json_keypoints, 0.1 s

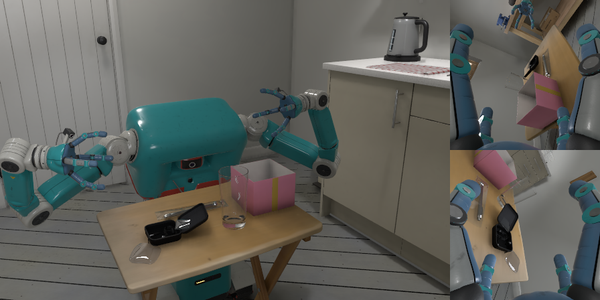R 485 -381 163, 46 88 -8, 87 -43 25, 118, tips 0 -66 123, 65 0 124, 0 65 124, -65 0 124. L 401 168 199, 13 -99 -7, -95 -10 -31, 126, tips 0 73 123, 73 0 123, 0 -73 123, -73 0 123. Camera 1464 -526 503, -85 42 -32, 45 89 -2
{"right": {"points": [429.4, -487.6, 172.5, 425.0, -351.9, 146.0, 544.5, -411.1, 180.0], "thumb": [0.0, -65.9, 123.5], "index": [65.2, 0.0, 123.5], "middle": [0.0, 65.2, 123.5], "ring": [-65.2, 0.0, 123.5]}, "left": {"points": [385.9, 286.5, 207.3, 332.3, 160.5, 176.0, 470.4, 175.2, 221.4], "thumb": [0.0, 72.7, 123.1], "index": [72.8, 0.0, 123.1], "middle": [0.0, -72.8, 123.1], "ring": [-72.8, 0.0, 123.1]}}

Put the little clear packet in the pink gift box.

{"right": {"points": [488.2, -475.9, 176.4, 470.6, -347.8, 132.0, 582.7, -378.4, 192.1], "thumb": [0.0, -61.9, 123.5], "index": [61.2, 0.0, 123.5], "middle": [0.0, 61.2, 123.5], "ring": [-61.2, 0.0, 123.5]}, "left": {"points": [386.2, 286.5, 207.0, 332.5, 160.5, 175.8, 470.6, 175.1, 221.0]}}
